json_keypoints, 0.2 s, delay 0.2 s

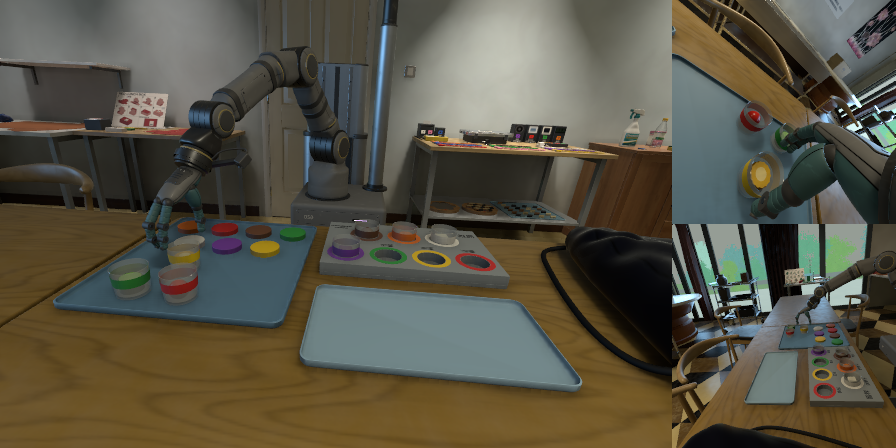R 583 -202 70, 0 0 -100, 93 -36 0, 72, tips 13 -3 105, 20 81 106, 6 81 105. Base. Camera 1076 102 299, -93 -6 -36, -9 100 4
{"arm": {"points": [583.1, -201.6, 190.1, 540.4, -185.5, 70.0, 626.4, -218.3, 70.3], "thumb": [12.7, -3.4, 104.7], "index": [20.2, 81.1, 105.7], "middle": [5.6, 81.3, 105.1]}, "base": [0.0, 0.0, 0.000]}

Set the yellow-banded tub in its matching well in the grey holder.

{"arm": {"points": [584.5, -200.9, 183.6, 546.6, -186.5, 63.7, 622.0, -215.6, 63.6], "thumb": [12.7, 4.6, 104.7], "index": [20.2, 74.1, 105.7], "middle": [5.6, 72.3, 105.1]}, "base": [0.1, 0.1, 0.000]}
